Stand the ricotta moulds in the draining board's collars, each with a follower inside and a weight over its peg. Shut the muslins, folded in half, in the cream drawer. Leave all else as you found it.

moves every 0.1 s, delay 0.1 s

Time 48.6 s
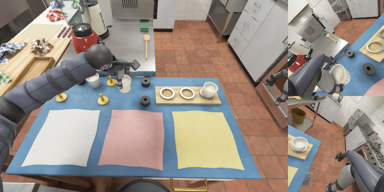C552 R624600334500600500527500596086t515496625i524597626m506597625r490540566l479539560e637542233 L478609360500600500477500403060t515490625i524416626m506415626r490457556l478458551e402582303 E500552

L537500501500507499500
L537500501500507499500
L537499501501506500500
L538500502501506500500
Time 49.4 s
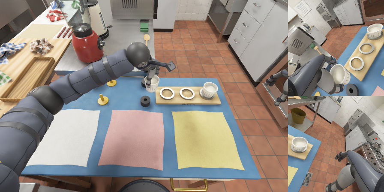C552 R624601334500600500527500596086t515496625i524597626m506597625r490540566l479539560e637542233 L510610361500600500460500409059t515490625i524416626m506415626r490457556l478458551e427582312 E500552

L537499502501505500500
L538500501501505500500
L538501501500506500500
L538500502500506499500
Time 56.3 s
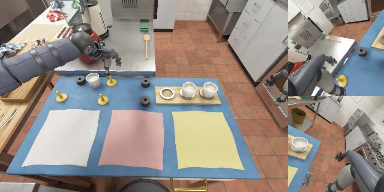C552 R624601334500600500527500596086t515496625i524597626m506597625r490540566l479539560e637542233 L459611381500600500460500408084t515502625i524404626m506403626r490460566l479461559e393563303 E500552

L456501507e484496487
L459503506500498501500e486496488
L463507505e488501488
L467513504499499500500e491504490
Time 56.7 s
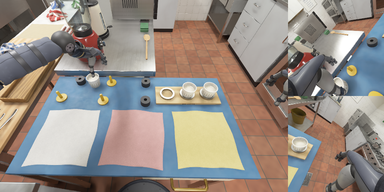C552 R624600334500600500527500596086t515496625i524597626m506597625r490540566l479539560e637541233 L441612384500600500464500407084t515502625i524404626m506403626r490460566l479461559e385562297 E500552

L472516504e493504491
L480519503500499500500
L488522501
L495521500
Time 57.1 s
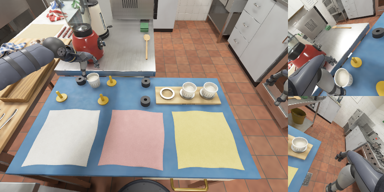C552 R624600334500600500527500596086t515496625i524597626m506597625r490540566l479539560e637542233 L431620385500600500465500406084t515502625i524404626m506403626r490460566l479461559e383564294 E500552

L499519500
L501516500
L500513500
L500508500
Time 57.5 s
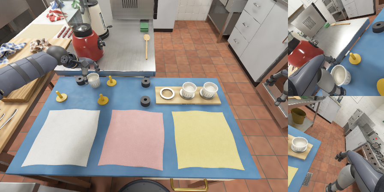C552 R624600334500600500527500596086t515496625i524597626m506597625r490540566l479539560e637542233 L430627385500600500465500406084t515502625i524404626m506403626r490460566l479461559e383568293 E500552

hold
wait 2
Lt500496500i500504500m500504500
hold
Li500504500m500504500
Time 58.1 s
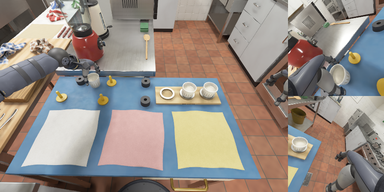C552 R624600334500600500527500596086t515496625i524597626m506597625r490540566l479539560e637542233 L430629385500600500465500406082t515501625i524405626m506404626r490460566l479461559e383569293 E500552

Lt500497500i500504500m500504500
Lt500497500i500504500m500504500
Lt500497500i500504500m500505500
Lt500497500i500504500m500505500
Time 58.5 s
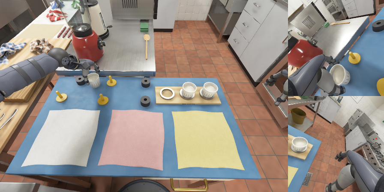C552 R624600334500600500527500596086t515496625i524597626m506597625r490540566l479539560e637542233 L430629385500600500465500406072t515497625i524411626m506410626r490460566l479461559e384569293 E500552

Lt500497500i500504500m500505500
Lt500497500i500504500m500505500
Lt500497500i500504500m500505500
Lt500497500i500499500m500500499
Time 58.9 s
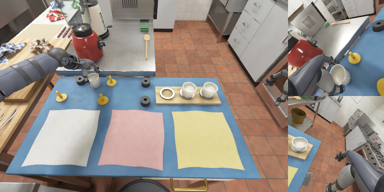C552 R624600334500600500527500596086t515496625i524597626m506597625r490540566l479539560e637542233 L430629385500600500465500406063t515493625i524415626m506416626r490460566l479461559e384569293 E500552

Lt500499500i499500500m500501499
Lt500495500i500503500m500504499r500500498l500500499
Lt500493500i500505500m500506500r500500497l500500497
Lr500500497l501500497
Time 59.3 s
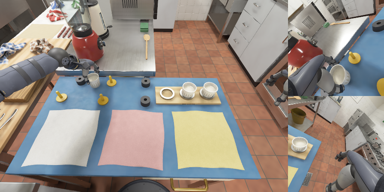C552 R624600334500600500527500596086t515496625i524597626m506597625r490540566l479539560e637542233 L430629385500600500465500406061t515492625i524416626m506417625r490460565l479461559e384569293 E500552

Lt500492500r500500497
Li499504500m500505499r500500497l501499498
Lr500500497l500500498
Lr500500497l500500498
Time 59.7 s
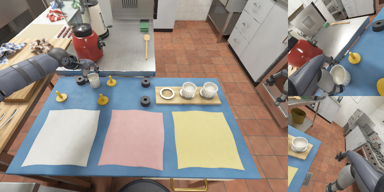C552 R624600334500600500527500596086t515496625i524597626m506597625r490540566l479539560e637542233 L430629385500600500465500406060t515492625i524417626m506417626r490460561l479460555e384569293 E500552

L500497500r500500497l500500498
L500490500
L500481500r500499498l500499498
L500473500
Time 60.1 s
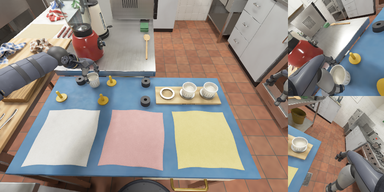C552 R624600334500600500527500596086t515496625i524597626m506597625r490540566l479539560e637542233 L430626385500600500465500406060t515492625i523417626m506418625r490460558l479460553e383568293 E500552

L504468499
L511466497r500499499l500499499
L521470495500501500500e502485506
L530477494500502500500
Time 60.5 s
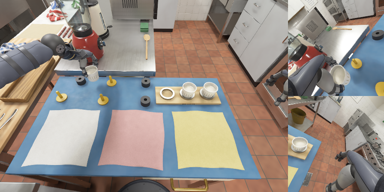C552 R624600334500600500527500596086t515496625i524597626m506597625r490540566l479539560e637542233 L433613385500600500465500406060t515492625i523417626m506418625r490459557l478459551e382564293 E500552

L536486492500502500500r499499499
L539494491500502500500
L540499491
L540500491500502500500
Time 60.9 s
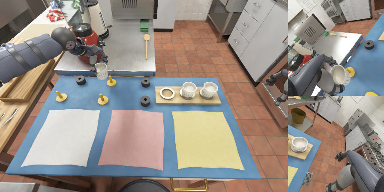C552 R624600334500600500527500596086t515496625i524597626m506597625r490540566l479539560e637542233 L448608381500600500462500407060t515492625i523417626m506418625r490458556l478459551e385561297 E500552

L540500491
L540500491500502500500
L539500491e518499514
L540500491500502500500e519498514
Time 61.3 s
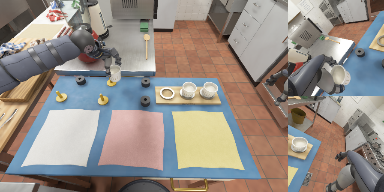C552 R624600334500600500527500596086t515496625i524597626m506597625r490540566l479539560e637542233 L465609377500600500460500408060t515492625i523417626m506418625r490458556l478459551e392562303 E500552

L540500492
L540501491500501500500
L539500491500502499500
L539500491
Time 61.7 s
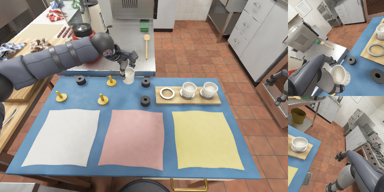C552 R624600334500600500527500596086t515496625i524597626m506597625r490540566l479539560e637542233 L482609374500600500458500409060t515492625i523417626m506418625r490458556l478459551e401562309 E500552

L539500492500502500500
L540501492e529498513
L540501492500501500500
L540500492500502500500
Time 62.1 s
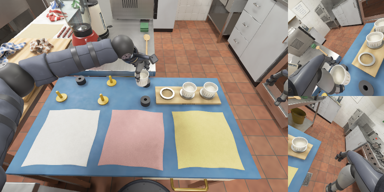C552 R624600334500600500527500596086t515496625i524597626m506597625r490540566l479539560e637542233 L499610370500600500456500410060t515492625i523417626m506418625r490458556l478459551e413563314 E500552

L539501492
L538501492500501500500
L536503493501501500500
L532505494501501499500
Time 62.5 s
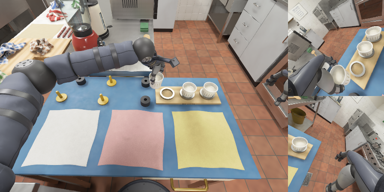C552 R624600334500600500527500596086t515496625i524597626m506597625r490540566l479539560e637542233 L516610367500600500454500411060t515492625i523417626m506418625r490458556l478459551e426564318 E500552

L528507494500502499500e524501503
L524509496
L518510497
L511514497
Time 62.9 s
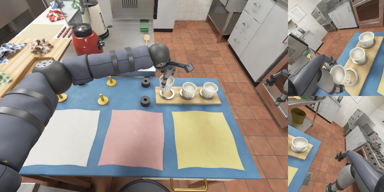C552 R624601334500600500527500596086t515496625i524597626m506597625r490540566l479539560e636542233 L528615364500600500452500412060t515492625i523417626m506418625r490458556l478459551e438566319 E500552

L505513499
L501512500
L499508500
hold
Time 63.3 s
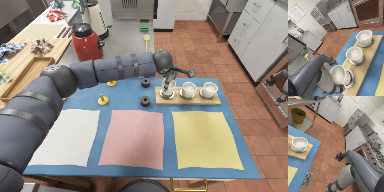C552 R624601334500600500527500596086t515496625i524597626m506597625r490540566l479539560e637542233 L530620364500600500452500412060t515492625i523417626m506418625r490458556l478459551e440568318 E500552

hold
hold
hold
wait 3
L500503500
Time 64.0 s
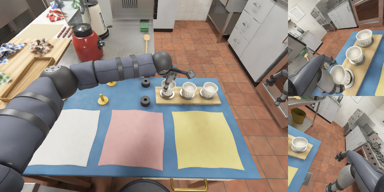C552 R624601334500600500527500596086t515496625i524597626m506597625r490540566l479539560e637542233 L529620364501600500452500412060t515492625i523417626m506418625r490458556l478459551e440569318 E500552

L501507501
L501510500
L501510500
L500509500
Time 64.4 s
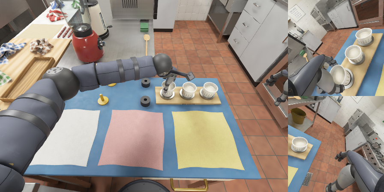C552 R624601334500600500527500596086t515496625i524597626m506597625r490540566l479539560e637542233 L530623364500600500452500412060t515492625i523417626m506418625r490458556l478459551e440570318 E500552

L500506500
L499503500i501503500r500499500
hold
hold
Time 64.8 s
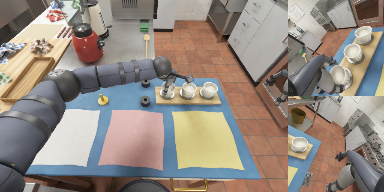C552 R624601334500600500527500596086t515496625i524597626m506597625r490540566l479539560e637542233 L530626365501600500452500412060t515492625i524417626m506418625r490458556l478459551e441572318 E500552

hold
Lt500496500i500502500m500502500
Lt499500500i499500500m499500500
Lt500502500i500498500m500499500
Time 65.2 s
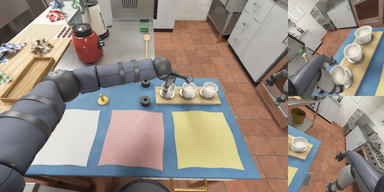C552 R624601334500600500527500596086t515496625i524597626m506597625r490540566l479539560e637542233 L530626365501600500452500412061t515493625i524417626m506417626r490457556l478459551e441572318 E500552

Lt500503500i500497500m500497500
Lt500504500i500496500m500496500
L500500499t500508500i500491500m500490500r500501502l500501501
Li500490500m500489500r500500504l501503503
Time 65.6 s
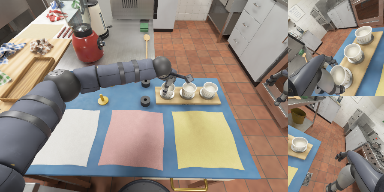C552 R624600334500600500527500596086t515496625i524597626m506597625r490540566l479539560e637542233 L530625365501600500452500412069t515497625i524413626m506413626r490457556l478459551e441572318 E500552

Lr500501504l501502505
Lr500503504
Lr500502504l500500502
Lr500502503l500500502
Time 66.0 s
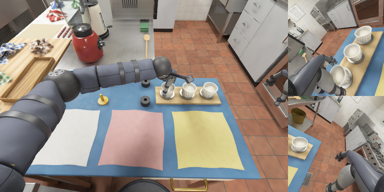C552 R624601334500600500527500596086t515496625i524597626m506597625r490540566l479539560e637542233 L530626364501600500452500412084t515503625i524404626m506404626r490460562l479461556e441572318 E500552

Lr500500502
Lr500500502l501500502
hold
Ll500500502
L500496500r500499501
L500490500l500500501
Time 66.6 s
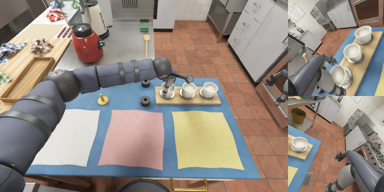C552 R624601334500600500527500596086t515496625i524597626m506597625r490540566l479539560e637542233 L530626364500600500452500412084t515503625i524404626m506404626r490460565l479461559e441572318 E500552

L499482500
L498476500e498485504
L498479500
L499489500
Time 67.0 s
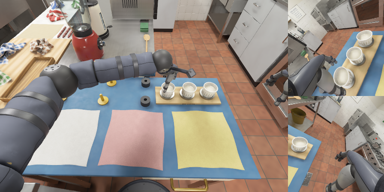C552 R624600334500600500527500596086t515496625i524597626m506597625r490540566l479539560e637541233 L529617365500600500452500412084t515503625i524404626m506404626r490460566l479461560e440568318 E500552

hold
L500500500500500501500
hold
hold
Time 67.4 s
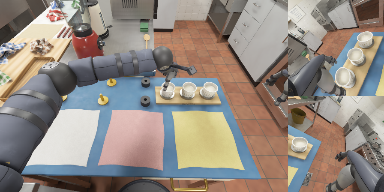C552 R624600334500600500527500596086t515496625i524597626m506597625r490540566l479539560e637542233 L529616364500600500452500412084t515503625i524404626m506404626r490460566l479461560e440566319 E500552

L484493499500498500500t500493500i499506500m500508500
L469487499500496500500t500490500i499510500m500511500
L460488499500495499500t500490500i500510500m500511500
L457493498500494500500t500491500i500509500m500512500
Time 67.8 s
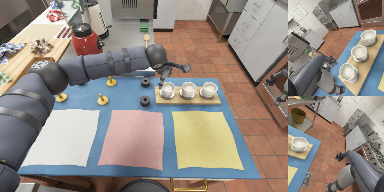C552 R624600334500600500527500596086t515496625i524597626m506597625r490540566l479539560e636542233 L519612364500600500457500410065t515494625i524414626m506414626r490460566l479461560e430565318 E500552

L457496499500494500500t500491500i500510500m500512500e464496493
L458498499499494500500t500491499i500510499m500506499e464496491
L458500498499494500500t500493499i500505499m500504499e464497489
L457501498500494500500t500497500i500503500
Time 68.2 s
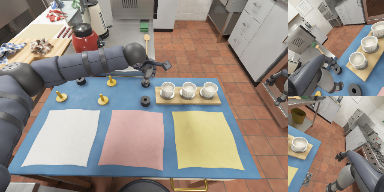C552 R624600334500600500527500596086t515496625i524597626m506597625r490540566l479539560e636542233 L503611364500600500464500407045t515484624i524424625m506424625r490460566l479461560e418564316 E500552

L457500499500494501500t500501500m500501500
L457500499499494501500t501496500i500504500m500503500r500500499l500500499
L458501498499494500500t500498500i500501500m500501500r500501500l501500500
L458501498500494500500i500499500m500499500r500500501
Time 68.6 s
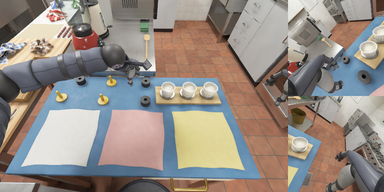C552 R624600334500600500527500596086t515496625i524597626m506597625r490540566l479539560e637542233 L485611363500600500472500404039t515481624i524427625m506427625r490460566l478461559e404564310 E500552

L458500499500494500500m500499500l500500501e470494481
L457500499500494500500
L457500499500495500500
L458501499500495501500r500500499
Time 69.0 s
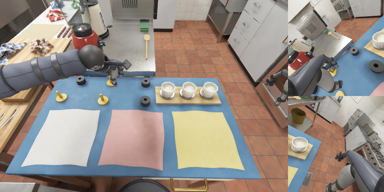C552 R624600334500600500527500596086t515496625i524597626m506597625r490540566l479539560e637542233 L467612363500600500481500402040t515481624i524426626m506426625r490460567l478461560e391563302 E500552

L458501499500494500500
L458501498500494500500
L457501498500494500500
L457501498499494500500
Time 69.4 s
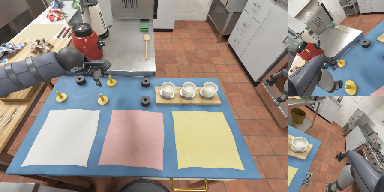C552 R624600334500600500527500596086t515496625i524597626m506597625r490540566l479539560e637542233 L448612362500600500489500401040t515481624i524426626m506426625r490460566l478461560e381562292 E500552

L458502499499494500500e482493477
L458502499500494500500e484491478
L458501499500494500500e485494477
L457501499500494501500
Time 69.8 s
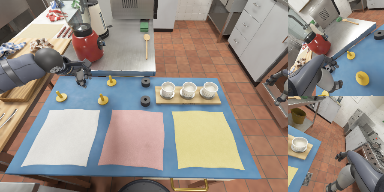C552 R624600334500600500527500596086t515496625i524597626m506597625r490540566l479539560e637541233 L430612362501600500498500400040t515481624i524426626m506426625r490460566l478461560e373559282 E500552

L457502498500494501500
L457503498500494500500
L458503498500494500500
L459503499500495500500
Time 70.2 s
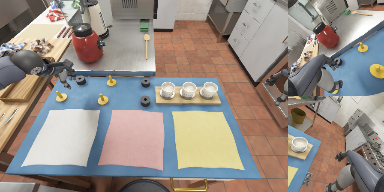C552 R624600334500600500527500596086t515496625i524597626m506597625r490540566l479539560e637542233 L412614362500600500507500400040t515481624i524426626m506426625r490460566l478461560e367559272 E500552

L463506499500495500500
L466510499500496500500
L471514498500496500500
L476516499
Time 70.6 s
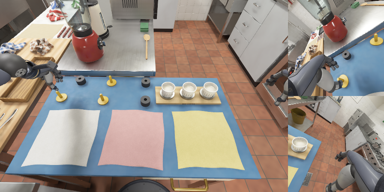C552 R624600334500600500527500596086t515496625i524597626m506597625r490540566l479539560e637542233 L397617361500600500514500401040t515481624i524426626m506426625r490460566l478461560e365558265 E500552

L485519499500498501500
L492521500
L497520500
L499517500
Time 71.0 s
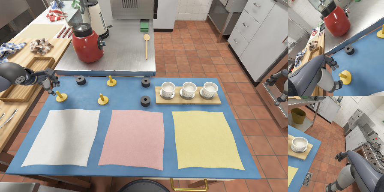C552 R624600334500600500527500596086t515496625i524597626m506597625r490540566l479539560e637542233 L390626361500600500516500401040t515481624i524426626m506426625r490460566l478461560e364560264 E500552

L500514499
L501511500e501500503
L500506500
hold
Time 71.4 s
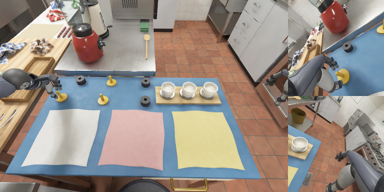C552 R624600334500600500527500596086t515496625i524597626m506597625r490540566l479539560e637542233 L391631361500600500516500401040t515481624i524426626m506426625r490460566l478461560e365561265 E500552

L500500499
hold
L500500500t500496500i500505500m500504500
Lt500495500
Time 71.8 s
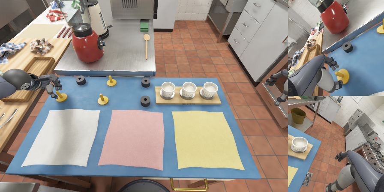C552 R624600334500600500527500596086t515496625i524597626m506597625r490540566l479539560e637542233 L391631361500600500516500401039t515480624i524426626m506426625r490460566l478461560e365560265 E500552

Lt500495500i500506500m500504500
Lt500496500i500506500m500504500
Lt500496500i500506500m500504500
Lt500496500i500506500m500504500
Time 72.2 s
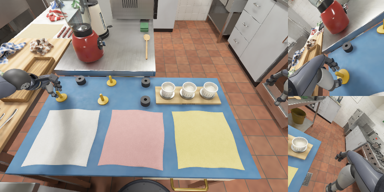C552 R624600334500600500527500596086t515496625i524597626m506597625r490540566l479539560e637542233 L391631361500600500516500401025t515474624i524435626m506432625r490460566l478461560e365560265 E500552

Lt500496500i500506500m500504500
Lt500496500i500506500m500504500
Lt500496500i500506500m500504500
Lt500495500i500506500m500504501
